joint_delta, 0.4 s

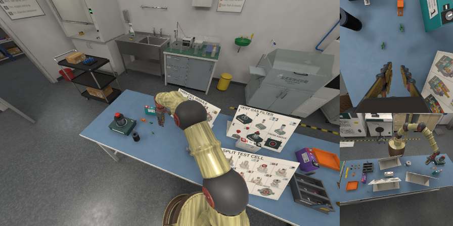R joints -35 34 25 66 0 54 -42, 607 406 133, 0 -1 -100, 98 -22 0, 27. Torso joints 279. Base. Camera 56 215 917, 65 15 -75, 22 -97 0

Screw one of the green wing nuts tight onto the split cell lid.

R464676421321503577453500 B500500500
